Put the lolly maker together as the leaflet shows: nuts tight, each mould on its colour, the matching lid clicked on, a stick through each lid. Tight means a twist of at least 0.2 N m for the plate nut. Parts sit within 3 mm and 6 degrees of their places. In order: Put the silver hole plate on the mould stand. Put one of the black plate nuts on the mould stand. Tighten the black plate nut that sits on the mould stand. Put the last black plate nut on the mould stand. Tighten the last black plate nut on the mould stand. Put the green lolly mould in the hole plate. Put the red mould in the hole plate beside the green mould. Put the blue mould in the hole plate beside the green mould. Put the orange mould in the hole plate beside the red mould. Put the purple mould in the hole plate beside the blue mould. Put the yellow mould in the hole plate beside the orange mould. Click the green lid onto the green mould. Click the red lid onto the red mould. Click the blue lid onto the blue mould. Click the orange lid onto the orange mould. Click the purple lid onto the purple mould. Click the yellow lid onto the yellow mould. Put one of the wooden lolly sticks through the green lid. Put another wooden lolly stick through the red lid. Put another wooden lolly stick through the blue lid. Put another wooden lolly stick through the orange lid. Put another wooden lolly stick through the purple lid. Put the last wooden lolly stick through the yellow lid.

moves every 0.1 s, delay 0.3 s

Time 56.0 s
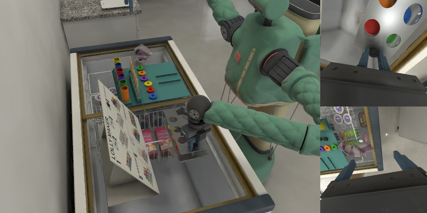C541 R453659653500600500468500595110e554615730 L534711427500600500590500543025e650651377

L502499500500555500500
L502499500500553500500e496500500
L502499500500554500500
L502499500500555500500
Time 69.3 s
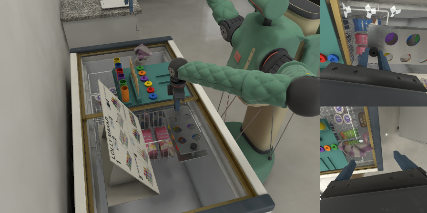C541 R453659654500600500468500595110e554615730 L519708482500600500508500400026e605619396

hold
hold
L502501499500513500500
L502501499500527500500
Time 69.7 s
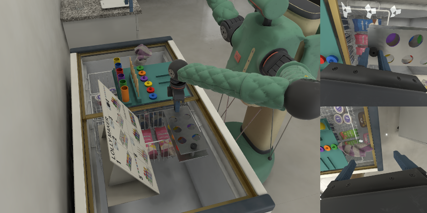C541 R453659654500600500468500595110e554615730 L519710483500600500508500400026e605620396

L502501499500540500500e494511497
L502501499500548500500
L502501499500553500500e493513497
L502500499500553500500
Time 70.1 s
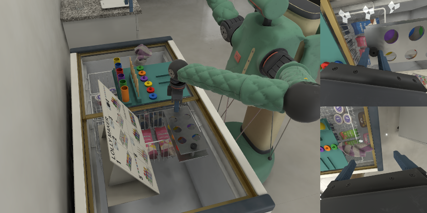C541 R453659654500600500468500595110e554615730 L519710483500600501475501403026e605622394

L502500499500554500500e493513497
L502500499500553500500
L502500499500554501500e494514497
L502500499500554501500
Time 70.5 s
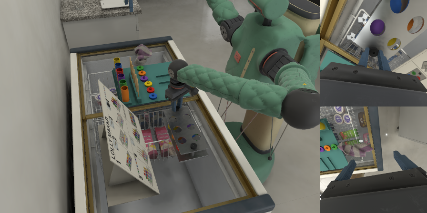C541 R453659654500600500468500595110e554615730 L519710483500600500416501446026e604628392

L502500499500553500500e495512497
L502500499500554500500
L502500499500553500500e495510498
L502500498500554500500
